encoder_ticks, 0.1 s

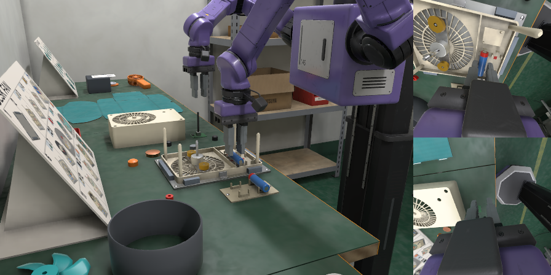R joints 130 51 49 121 82 85 -71, 428 -199 918, 0 0 -100, -97 -26 0, 22. L joints 142 19 25 125 -44 -43 -8, 395 156 848, 0 0 -100, -98 -20 0, 21. Torso joints 694. Base. Camera 606 964 1163, -16 -93 -32, -98 17 -1
3524,2627,2611,3423,2986,3020,1238,22,3664,2268,2336,3476,1552,1554,1953,21,694,0,0,2048

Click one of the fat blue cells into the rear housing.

3524,2627,2611,3423,2986,3020,1238,22,3669,2271,2338,3476,1558,1548,1951,21,694,0,0,2048
